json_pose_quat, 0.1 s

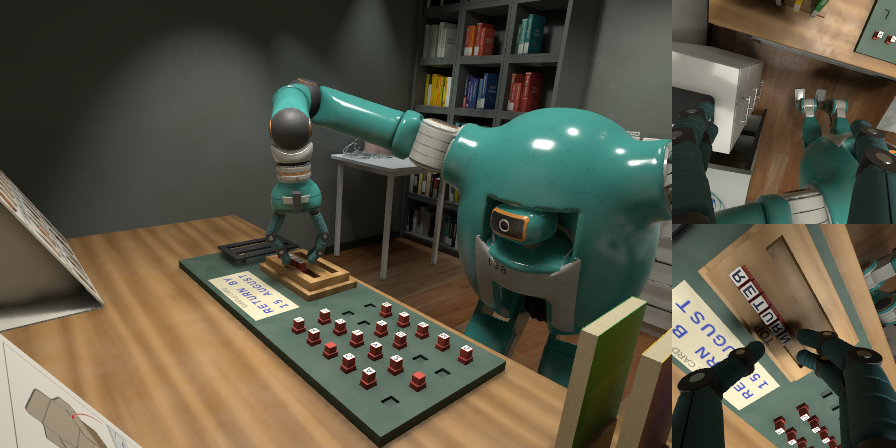R 429 -321 77, -10 4 -99, -73 68 9, 30, tips 0 -27 146, 12 20 147, -12 20 147. L 329 277 321, 0 -1 -100, -1 -100 1, 126, tips 0 75 145, 12 -74 147, -12 -74 147. Base. Camera 1002 219 376, -75 -60 -29, -63 77 4
{"right": {"position": [0.429, -0.321, 0.077], "rotation": [0.037, 0.400, -0.915, -0.035], "gripper": 0.030, "thumb": [0.000, -0.027, 0.146], "index": [0.012, 0.020, 0.147], "middle": [-0.012, 0.020, 0.147]}, "left": {"position": [0.329, 0.277, 0.321], "rotation": [0.004, 1.000, -0.005, 0.000], "gripper": 0.126, "thumb": [0.000, 0.075, 0.145], "index": [0.012, -0.074, 0.147], "middle": [-0.012, -0.074, 0.147]}, "base": [0.000, 0.000, 0.000]}

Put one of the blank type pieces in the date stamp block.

{"right": {"position": [0.440, -0.304, 0.091], "rotation": [0.037, 0.400, -0.915, -0.036], "gripper": 0.025, "thumb": [0.000, -0.021, 0.146]}, "left": {"position": [0.329, 0.277, 0.322]}}
